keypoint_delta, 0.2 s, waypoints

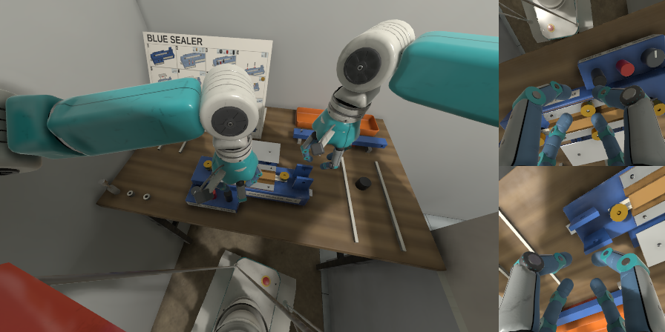R 169 311 245, 3 100 1, -9 0 100, 34, tips 0 -24 123, 24 0 123, 0 23 123, -23 0 123. L -27 338 182, -1 100 1, -96 -1 -27, 36, tips 0 25 123, 25 0 123, 0 -25 123, -25 0 123. Base. Head 20 55. Camera 455, 0 82 57, 100 0 0

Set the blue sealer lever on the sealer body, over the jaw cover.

R500500500500500505501500496t500501500i500500500m500499500r500500500 L493495477498501497507500501t500500499i501500500m500500500r500500500 B500500500
